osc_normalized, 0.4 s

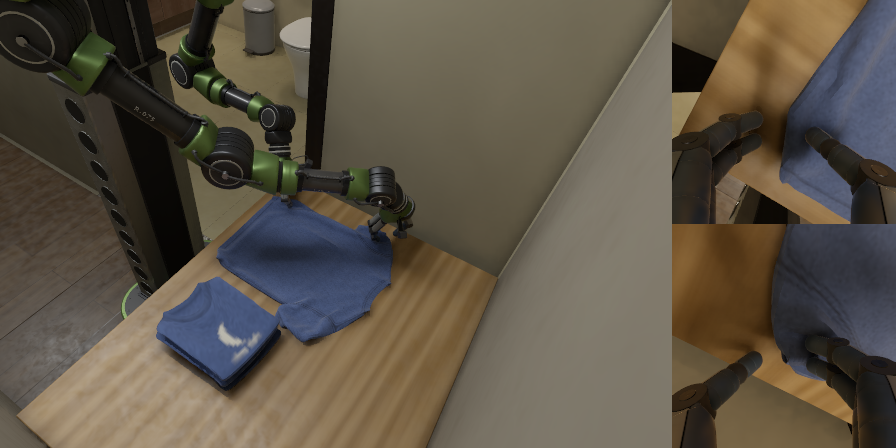R 604 203 26, -13 13 -98, -72 -69 0, 40, tips 0 -29 145, 12 28 146, -12 28 147. L 300 171 23, 15 14 -98, 46 -89 -6, 40, tips 0 29 146, 12 -28 147, -12 -28 147. Base. Camera 823 -590 903, -29 62 -73, 85 51 9

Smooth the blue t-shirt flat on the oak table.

[-0.005, 0.004, -0.024, 0.000, 0.000, 0.000, 0.37, 0.000, 0.000, 0.000, 0.000, 0.000, 0.000, 0.000, 0.000, 0.000, 0.000, 0.000, -0.006, 0.000, 0.000, 0.000, 0.36, 0.000, 0.000, 0.000, 0.000, 0.000, 0.000, 0.000, 0.000, 0.000, 0.000, 0.000, 0.000]
